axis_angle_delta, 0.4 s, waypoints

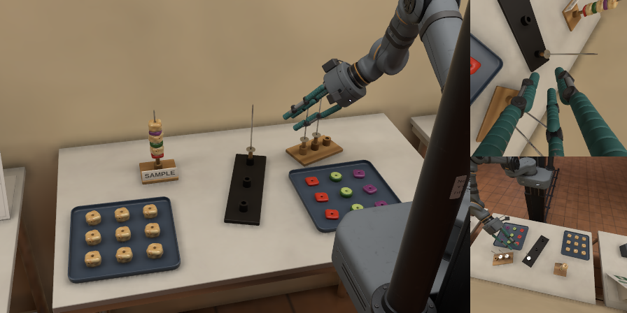R 688 63 173, 32 63 -71, -17 77 61, 33. Base. Camera -481 524 939, 79 -20 -58, -23 -97 2

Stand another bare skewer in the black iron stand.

position: 4.0 -13.0 -1.0; rotation: -0.01 0.01 -1.00 15.6
base: 0.0 0.0 0.0
